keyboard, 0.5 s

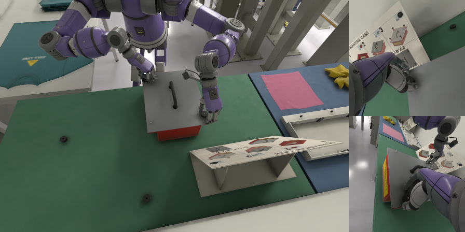R -119 609 609, 0 100 1, 91 0 -40, 33, tips 7 20 124, 23 69 125, 6 67 125, -10 41 65. L 150 608 392, -1 100 0, -36 0 93, 34, tips 26 -20 125, 24 -69 125, 6 -69 125, -10 -40 66. Base. Camera 731, 2 84 54, 100 -2 0

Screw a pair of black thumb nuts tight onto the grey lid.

R> a14 f1 s31 x4 middle 0 1 0 L> a32 s12 x5 thumb -2 -1 -1 B 0 1 0.1
